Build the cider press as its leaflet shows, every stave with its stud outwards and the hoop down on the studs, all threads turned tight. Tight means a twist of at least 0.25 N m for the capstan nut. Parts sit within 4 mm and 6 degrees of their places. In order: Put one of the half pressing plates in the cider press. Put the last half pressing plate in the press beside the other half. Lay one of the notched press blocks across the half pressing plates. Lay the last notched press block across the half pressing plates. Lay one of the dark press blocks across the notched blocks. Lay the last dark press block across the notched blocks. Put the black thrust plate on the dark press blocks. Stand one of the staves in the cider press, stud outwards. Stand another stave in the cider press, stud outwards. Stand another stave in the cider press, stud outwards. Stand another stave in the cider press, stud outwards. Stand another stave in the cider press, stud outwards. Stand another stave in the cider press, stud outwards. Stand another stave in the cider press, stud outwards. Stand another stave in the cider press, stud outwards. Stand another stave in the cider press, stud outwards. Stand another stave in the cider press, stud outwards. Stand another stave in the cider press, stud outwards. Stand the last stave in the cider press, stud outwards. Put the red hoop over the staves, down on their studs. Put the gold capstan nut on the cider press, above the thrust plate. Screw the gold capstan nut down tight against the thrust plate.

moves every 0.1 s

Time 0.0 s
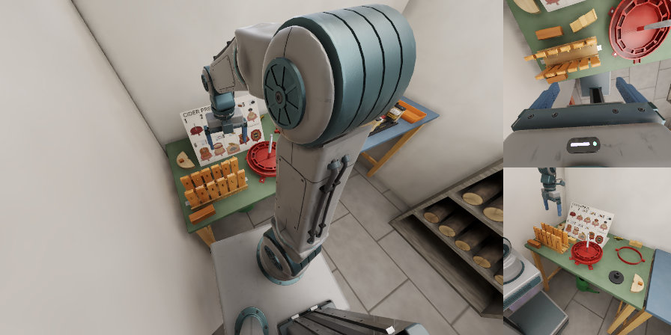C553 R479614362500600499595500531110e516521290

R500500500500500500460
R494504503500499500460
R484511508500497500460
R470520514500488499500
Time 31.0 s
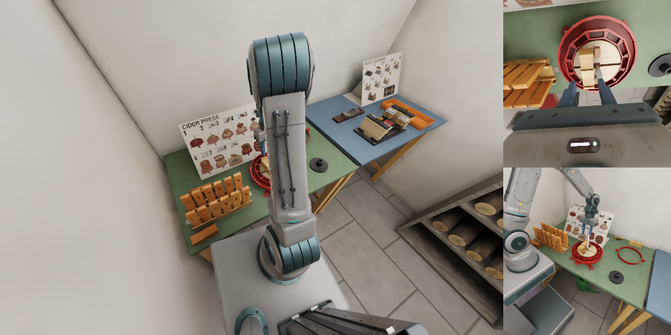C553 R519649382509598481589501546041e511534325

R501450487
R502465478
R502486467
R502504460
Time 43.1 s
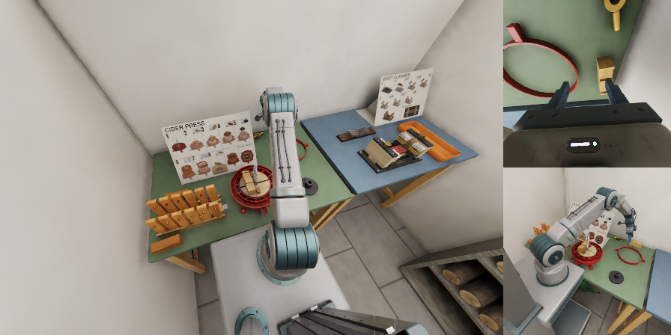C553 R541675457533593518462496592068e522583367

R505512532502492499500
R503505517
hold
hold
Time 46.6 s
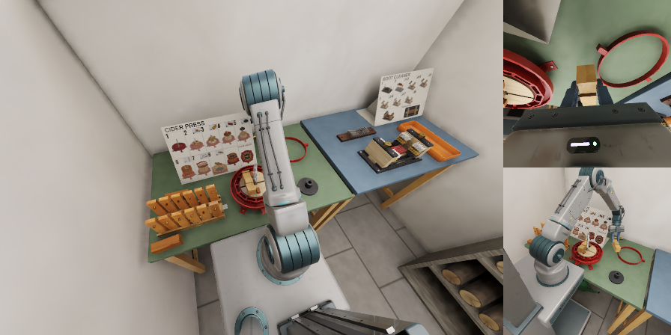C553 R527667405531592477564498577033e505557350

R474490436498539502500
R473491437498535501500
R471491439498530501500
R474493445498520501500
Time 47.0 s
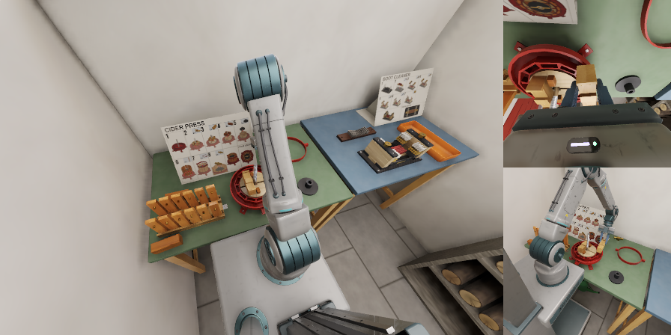C553 R517663380515592464593500538033e504546339

R478497453499510501500
R485504468
R492509483
R497508494
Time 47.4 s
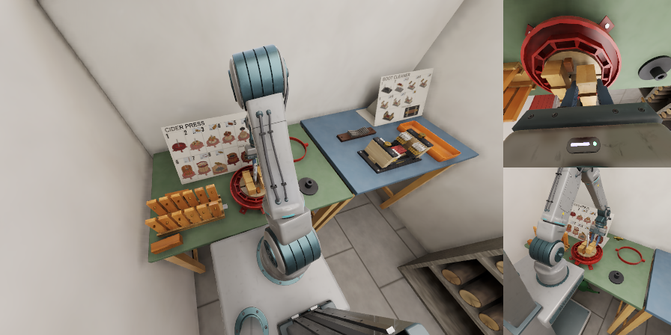C553 R510664366511592462596501529033e503541333

hold
hold
R500500500
R500501501
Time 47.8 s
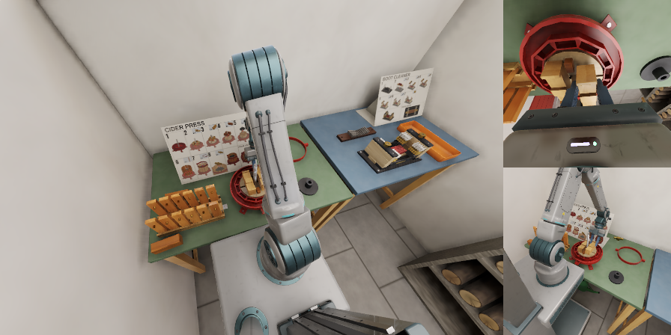C553 R510665365511592462596501529033e502541333

R499506500499499499500
R498511500498499498500
R498514500
R499512501
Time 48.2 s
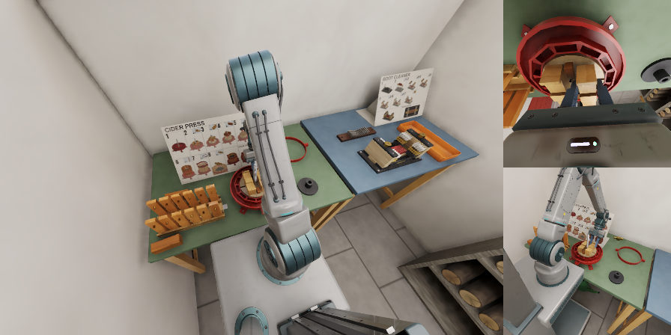C553 R509668366513591461595500530033e500544336

R500506500
hold
R500504501499500500500
hold
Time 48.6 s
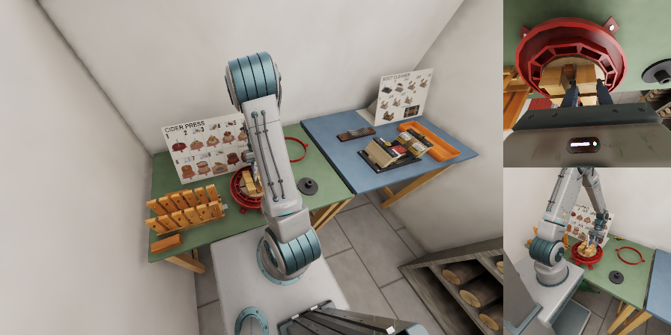C553 R509669366513591461595500530033e500545337

hold
R500498500
R500492500
R500488500
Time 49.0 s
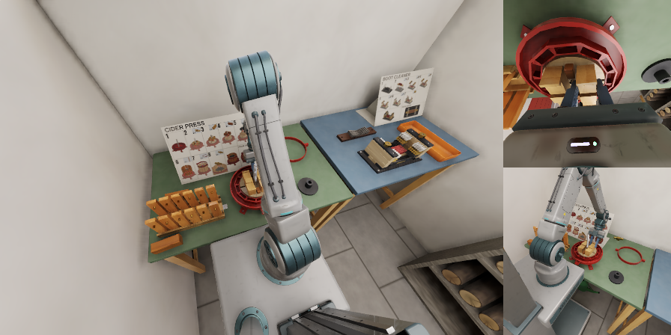C553 R509668365513591460595500530033e501544335

R500487500
R500492500
hold
hold
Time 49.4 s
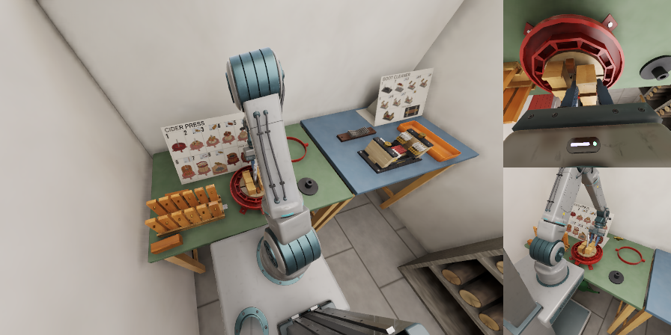C553 R509665366513591460595500530033e501542334

R500506500
R500512500
R500514500499500499500
R500511500
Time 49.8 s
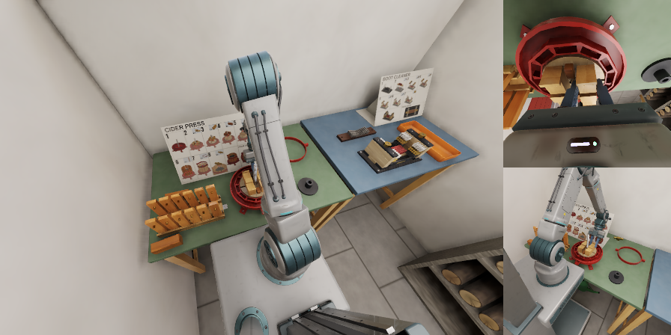C553 R509669366513591460595500530033e500545336

R500506500500500500500
hold
hold
R500502499
R500501499
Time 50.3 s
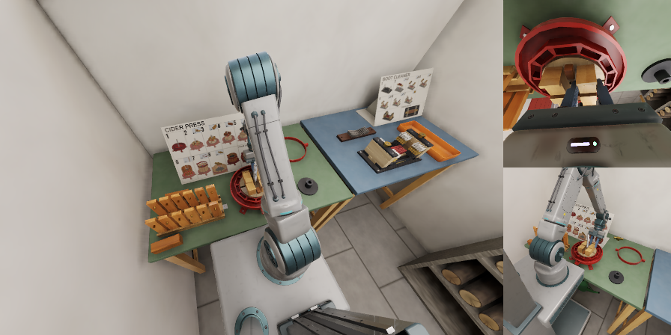C553 R509669366513591460595499530033e500545337

hold
hold
R500500500500500500500
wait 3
R500500500500500500510
R500500500500500500508
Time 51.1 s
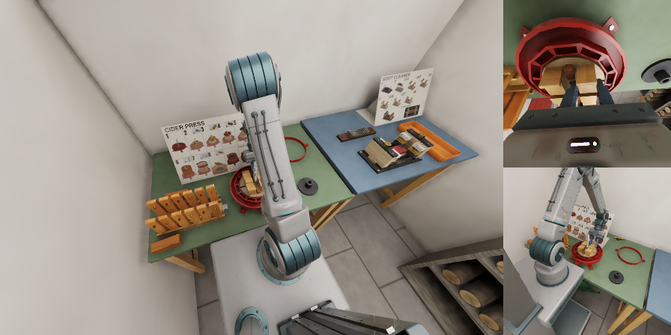C553 R509669366513591460595499530043e500545336

hold
hold
hold
hold
R500489499499500500500
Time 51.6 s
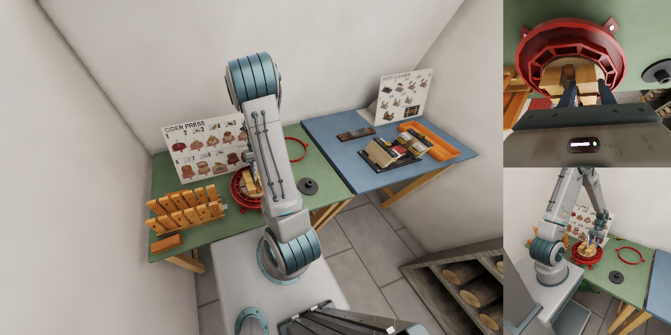C553 R509669366513591460595499530041e500545336

R499478499
R491473499
R480477499
R461485499
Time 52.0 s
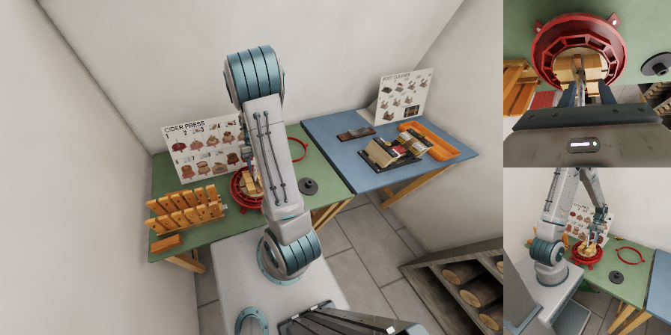C553 R504659365513591460595499530041e500540331

R447494499500497500517
R439500499502488501500
R438503499503477503500
R438506496503469504500
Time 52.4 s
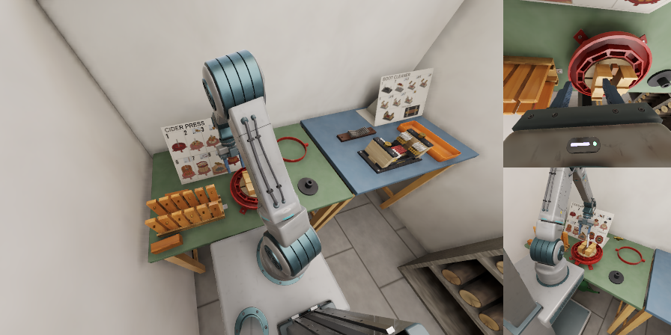C553 R479659365519592466587500550058e492542328

R439509493504465504500
R439511491504463505500
R440512488503462506500
R440514487502462506500
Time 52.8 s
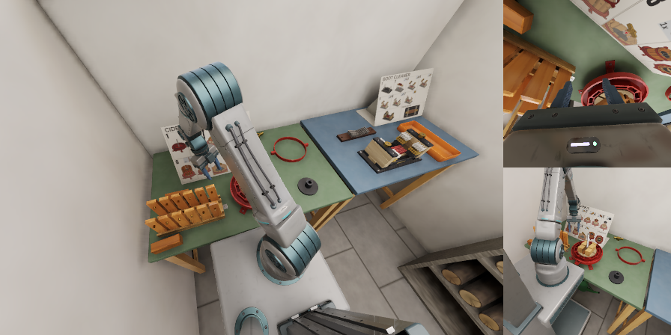C553 R455664361527595482550502587058e481545324

R440515486501463506500
R440515484501463506500
R441516483500463506500
R441516482499466506500
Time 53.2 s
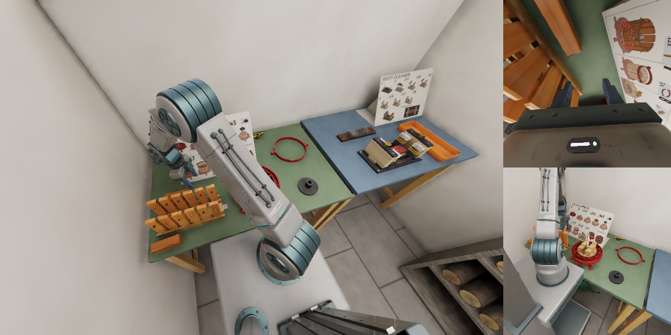C553 R430670355524597496499504600058e470551322

R442517481499471505500e472522494
R445516481499481503500
R450515481500491502500
R461512486
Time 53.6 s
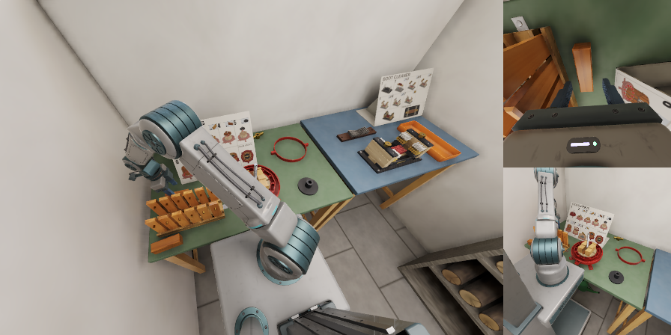C553 R409676347521598500476505597058e459560320

R474508491
R488503496
R496501498
hold
hold
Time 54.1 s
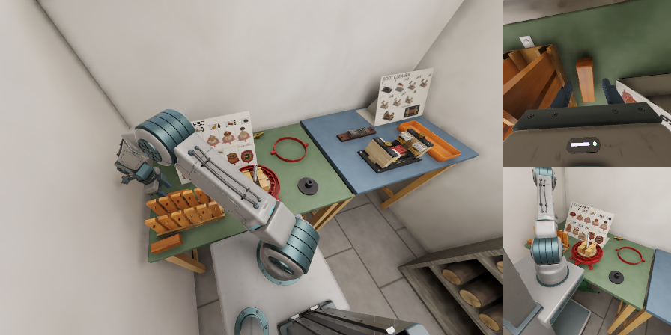C553 R404678346521598500476505597058e455565319

R502507501
R503514502
R503518502
R501517501
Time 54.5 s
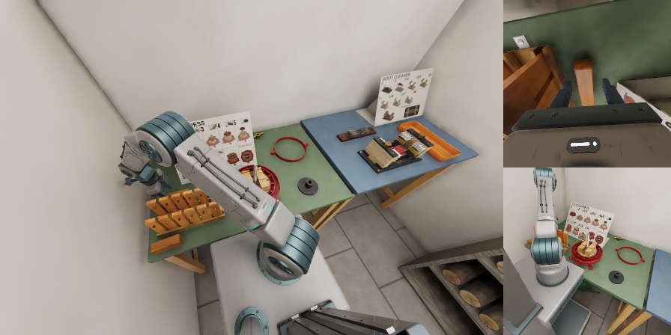C553 R405682346520598500476505597058e454567320

R500514500
R500512499
R500509500
R500507500
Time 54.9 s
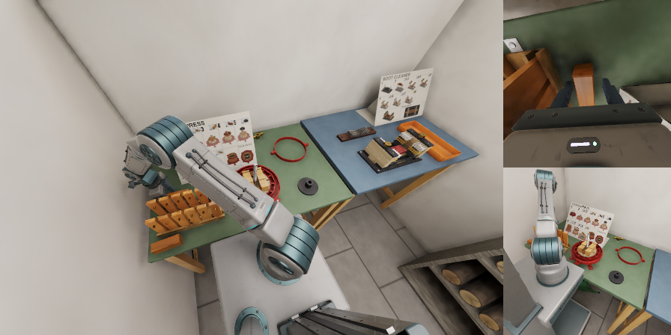C553 R405688346521598500476505597058e452570320

hold
hold
hold
R501500500500500500460
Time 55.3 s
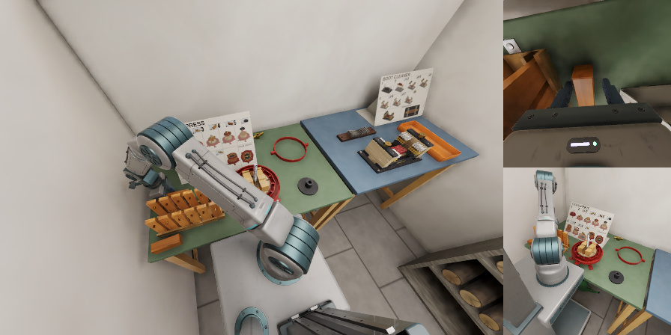C553 R405688346520598500476505597058e452571321

R501500500500500500460
R500500500500500500460
R500500500500500500490
R500500500500500500490
R500500500500500500490
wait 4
R502488500
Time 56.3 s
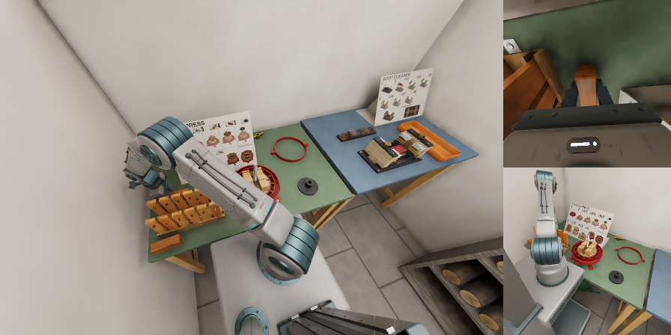C553 R405688346520598500476505597033e452571321

R505475501
R517463506
R530459511
R543461515500499499500
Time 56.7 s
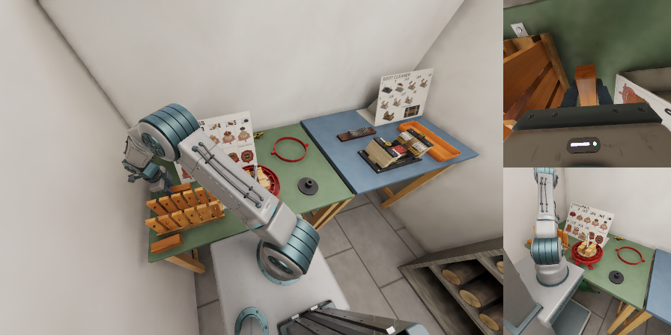C553 R411676348520598501476504597033e460560320

R551467517501499499500
R556473519501499500500
R557476520501499500500
R559479519
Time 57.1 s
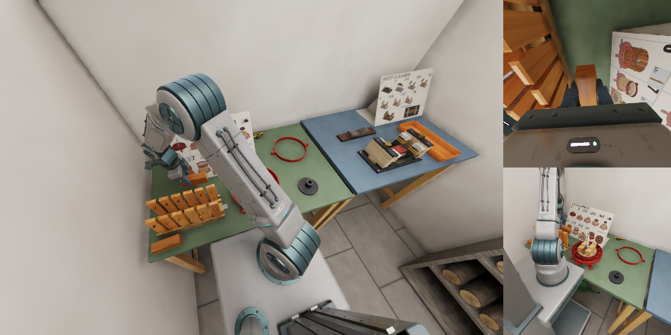C553 R430665354520598502475503597033e475546320

R559480517501499499500
R560481514501499500500
R560481512501498500500
R561483510
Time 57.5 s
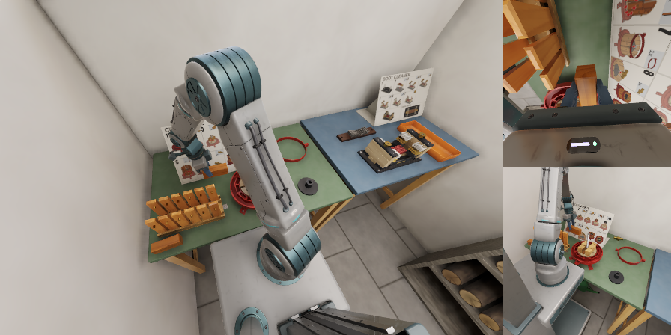C553 R457656361519598504473502596033e490536317

R562484507
R563487504500499500500
R562489501501499500500
R557496500
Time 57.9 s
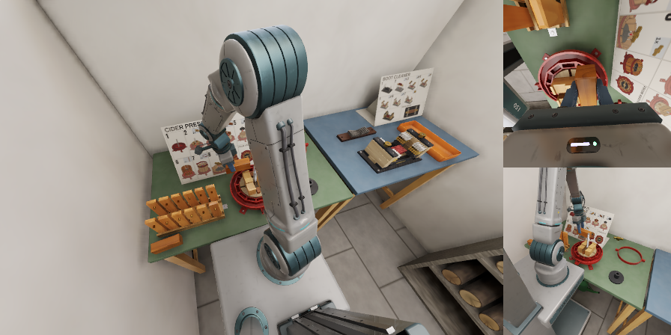C553 R482651363519598505471501596033e504528311

R547503499
R531511500
R515515500
R505511500
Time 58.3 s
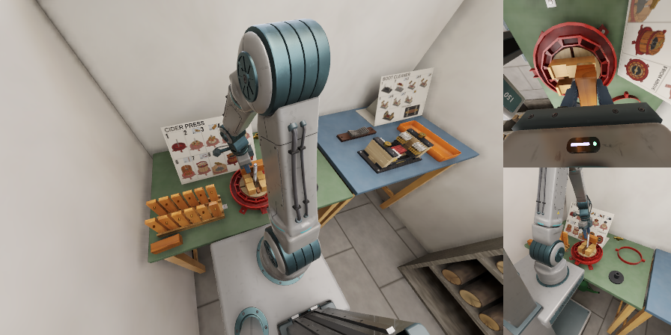C553 R496654363519598505471500596033e509528311

hold
hold
hold
R500506499500499500500
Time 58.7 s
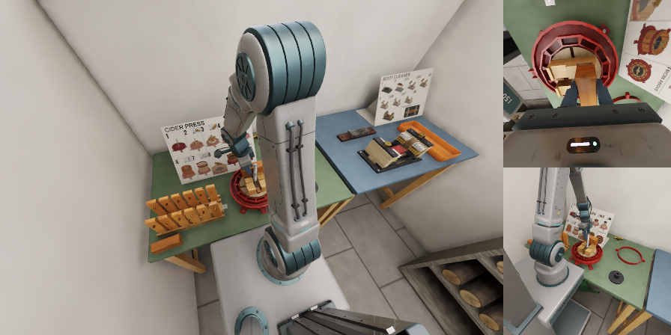C553 R496656363519598505471501596033e508528311

R501513498499499499500
R501515498
R500512499
R500507499
